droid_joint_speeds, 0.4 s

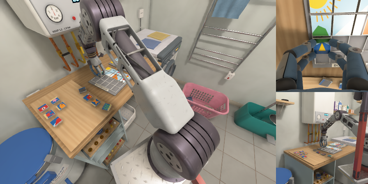R joints -6 56 66 -1 58 159, 1003 70 842, 0 -1 -100, -89 -45 1, 28, tips 18 -20 146, 18 24 146, -18 24 146, -18 -23 146. Torso joints 376. Base. Camera 291 148 1345, 56 -35 -75, -53 -85 0

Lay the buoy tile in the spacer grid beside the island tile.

[0.00, 0.02, 0.00, 0.00, -0.02, 0.00, 0.89, 0.000, -0.019, 0.006, 0.000, 0.023, 0.009, 0.000, 0.023, 0.009, 0.000, -0.022, 0.008, 0.000, 0.000, 0.000, 0.000]
